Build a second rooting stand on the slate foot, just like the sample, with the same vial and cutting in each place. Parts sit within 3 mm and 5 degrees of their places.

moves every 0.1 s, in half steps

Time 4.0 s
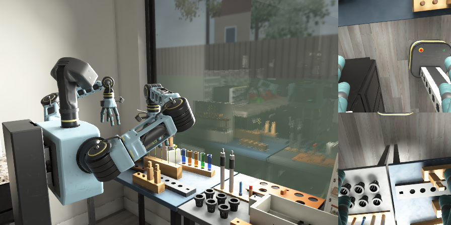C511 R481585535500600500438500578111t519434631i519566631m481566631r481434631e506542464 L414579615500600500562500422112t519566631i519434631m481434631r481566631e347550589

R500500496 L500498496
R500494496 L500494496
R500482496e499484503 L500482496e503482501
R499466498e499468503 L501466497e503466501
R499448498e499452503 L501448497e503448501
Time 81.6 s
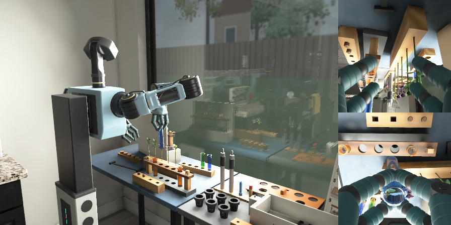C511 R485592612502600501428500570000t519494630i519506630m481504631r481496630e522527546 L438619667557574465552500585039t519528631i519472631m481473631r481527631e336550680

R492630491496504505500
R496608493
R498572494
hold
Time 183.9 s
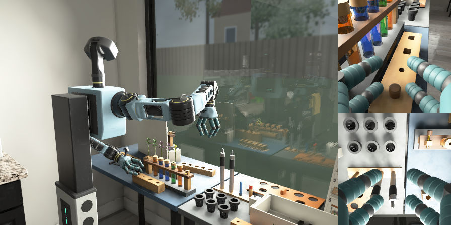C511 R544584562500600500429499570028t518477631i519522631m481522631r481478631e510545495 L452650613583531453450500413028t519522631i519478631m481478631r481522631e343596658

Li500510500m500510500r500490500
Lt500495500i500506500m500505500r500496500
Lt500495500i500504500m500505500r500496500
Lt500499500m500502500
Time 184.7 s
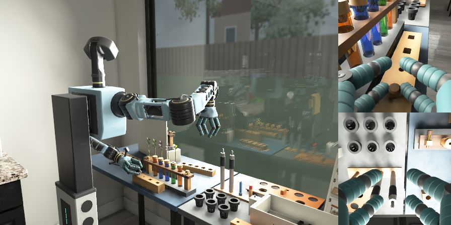C511 R544584562500600500429499570028t518477631i519522631m481522631r481478631e510545495 L452651613583531453451500413006t519513629i519490629m481486631r481514631e343596658

Lt500498500
hold
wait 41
L497478499
L497456499
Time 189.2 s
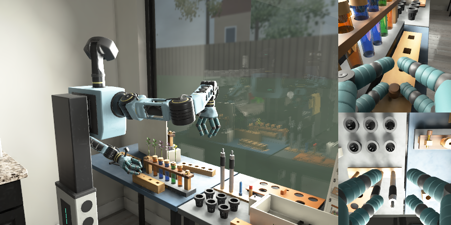C511 R544584562500600500429499570028t518477631i519522631m481522631r481478631e510545495 L452650613583531453451500413002t519511629i519492629m481486631r481514631e343596658

L497436499
L497432499
L498444501508504495500
L497464499520506487500
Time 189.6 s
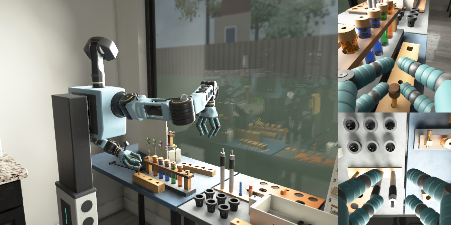C511 R544584562500600500429499570028t518477631i519522631m481522631r481478631e510545495 L452640613583531453450501413002t519511629i519492629m481486631r481514631e343590665

L497482499530510481500
L497490499537512476500
L497494499540514477500
L496494500542514476500
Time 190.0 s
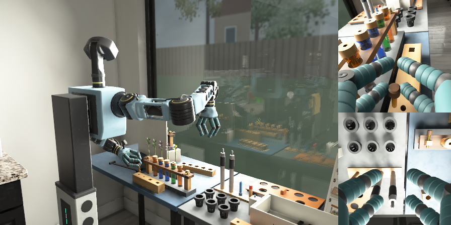C511 R544584562500600500429499570028t518477631i519522631m481522631r481478631e510545495 L452638613583531454447519417002t519511629i519492629m481486631r481514631e342590665

L496496500542512476500
L493496500542512476500
L493498500542512476500
L493498500542512476500
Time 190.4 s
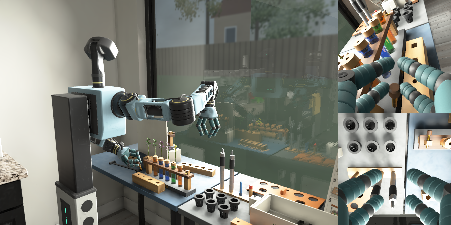C511 R544584562500600500429499570028t518477631i519522631m481522631r481478631e510545495 L452637613584530455446547430002t519511629i519492629m481486631r481514631e340590663

L493500500542512476500
L491500501542512476500
L491502501542512476500
L489502502542514476500
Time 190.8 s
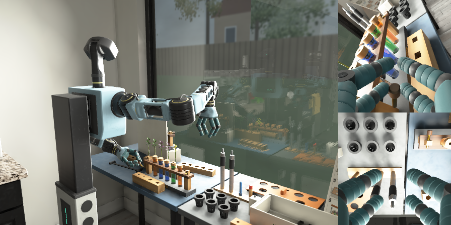C511 R544584562500600500429499570028t518477631i519522631m481522631r481478631e510545495 L451637613585529456449568447002t519511629i519492629m481486631r481514631e337591660

L489502502542514476500
L491502501541512474500
L491504501541512474500
L491504501542512476500
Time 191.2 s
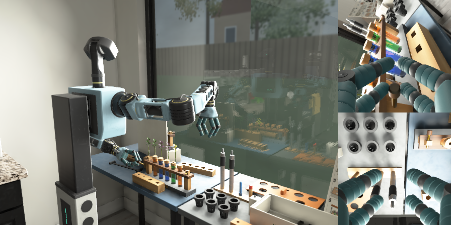C511 R544584562500600500429499570028t518477631i519522631m481522631r481478631e510545495 L450638614586528457457584468002t519511629i519492629m481486631r481514631e334592654

L493504500542512476500
L494506502542512476500
L496506500542512476500
L496506500542512476500
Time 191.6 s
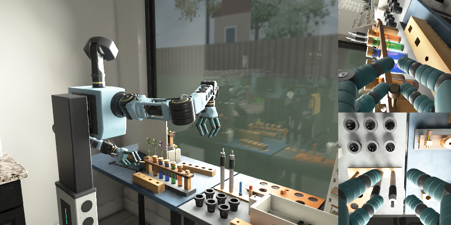C511 R544584562500600500429499570028t518477631i519522631m481522631r481478631e510545495 L449639614586526457467594492002t519511629i519492629m481486631r481514631e332594649

L497506499540512477500
L498506501538512478500
L505506508529508482500
L513504513520506487500e509514485
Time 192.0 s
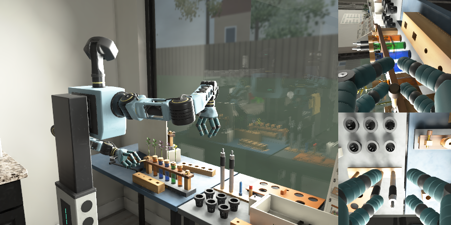C511 R544584562500600500429499570028t518477631i519522631m481522631r481478631e510545495 L449640614587525457479597514002t519511629i519492629m481486631r481514631e332596645

L511502514e509512492
L507500507
hold
L498500501502500499500
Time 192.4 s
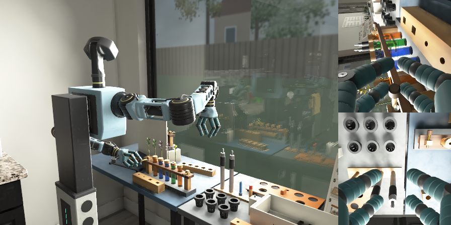C511 R544584562500600500429499570028t518477631i519522631m481522631r481478631e510545495 L451640616587525457482597518002t519511629i519492629m481486631r481514631e333597644

hold
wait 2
L500502500
L502506503500502500500
L509506511
